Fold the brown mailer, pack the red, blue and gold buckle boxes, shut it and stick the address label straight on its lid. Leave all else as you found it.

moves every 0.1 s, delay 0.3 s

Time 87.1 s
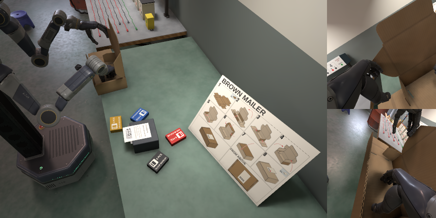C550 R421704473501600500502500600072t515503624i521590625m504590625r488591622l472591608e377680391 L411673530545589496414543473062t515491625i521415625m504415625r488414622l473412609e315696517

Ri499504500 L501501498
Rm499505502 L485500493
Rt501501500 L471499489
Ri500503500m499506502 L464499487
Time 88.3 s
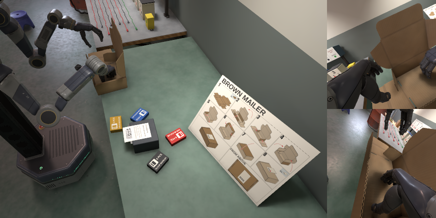C550 R421705473502600500502500600073t515502624i521592625m504590625r488591622l472591608e377680391 L400677525535591477409527469062t515491625i521414625m504415625r488414622l473412609e310697516

Rt500502500i500498500 L500516501486503508500
L504528503490502505500
Rt501502501 L507539501497501503500
Rm498509502 L507529488507502501500
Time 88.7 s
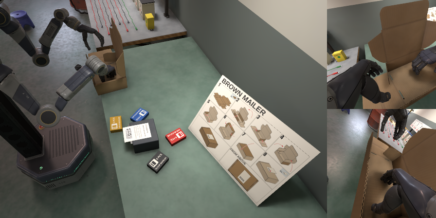C550 R421705473502600500502499600073t515502624i521591625m504590625r488591622l472591608e377680391 L398683524521586454405507470062t515491625i521414625m504415625r488414622l473412609e313696518

L506512474515503501500
L507503470518504500500
L510501473518505498500
Rm498510502 L514501478517505497500
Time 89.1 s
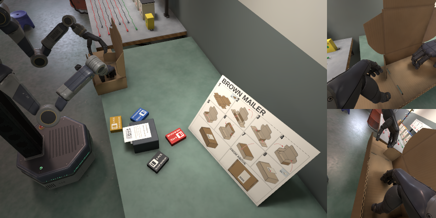C550 R421704473501600500502500600072t515503625i521590625m504590625r488591622l472591608e377680391 L401695521516588455404504473062t515491625i521414625m504415625r488414622l473412609e309697515

L517501481517505496500
Ri500499501 L522501484517506495500
L525501487515506494500
Rt501501500 L516501493508504496500
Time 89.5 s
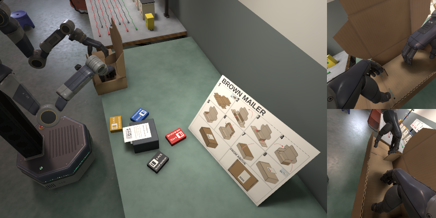C550 R421704472501600500502500600072t515503625i521590625m504590625r488591622l472591608e377679391 L406696511516596479402512482062t515491625i521414625m504415625r488414622l473412609e311697514

Rt501500500i501500500m499506502 L504498498m500499500
Rt500506500i500497500m500500501 L492481501500500500500
Rt501512500i500494500m500497500 L482464503500499500500
Rt501515500i500493500m500496500 L469467504499496502500
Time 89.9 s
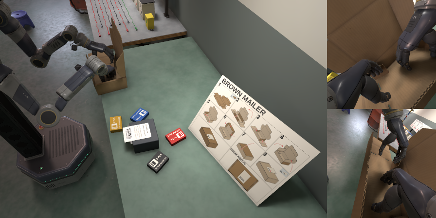C550 R421704472501600500501500600072t515504625i521590626m504590625r488591622l472591608e377680391 L414697507521598495402521492062t515491625i521414625m504415625r488414622l473412609e314696514

Rt500513500i500494500m500498500 L459480505499492504500t500501500
R499511498t500508500i500496500m500499500 L453491506498490505500t500496500i500503500m500502500
Rt500504500i500498500 L451497507498489505500t500499500i500501500m500501500r500501500
Rt500501500i500499500m500500501 L450499508498488505500t500495500i500503500m500502500
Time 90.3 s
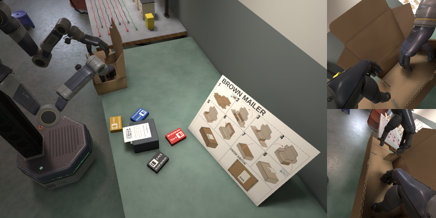C550 R421704473501600500502500600068t515506625i521589626m504589625r488591622l472591608e377679391 L404684508520598495403519488062t515491625i521414625m504414625r488414622l473412609e315696514

Rt500499500 L450501507498489506500t500501500i500499500m500499500
Ri500500501m500501500 L452506507498490506500
Rt500498500 L456514506499492505500m500499500
L472529506499495503500
